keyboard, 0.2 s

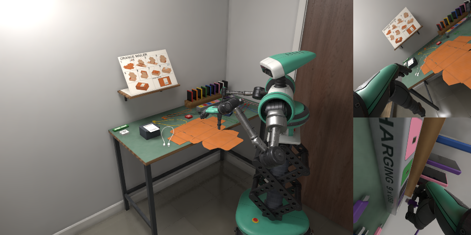R 477 847 2351, 74 38 55, -60 2 80, 4, tips 19 33 106, 18 60 107, 6 45 63, -10 44 56, -22 42 51. L 178 638 1306, -17 96 21, 60 27 -76, 96, tips 15 12 123, 21 -106 124, 4 -106 125, -13 -107 122, -28 -104 102. Base. Camera 1763, -2 42 91, 100 4 0

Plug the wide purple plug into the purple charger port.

R> a1 f2 k1 j1 x4 ring 0 0 1
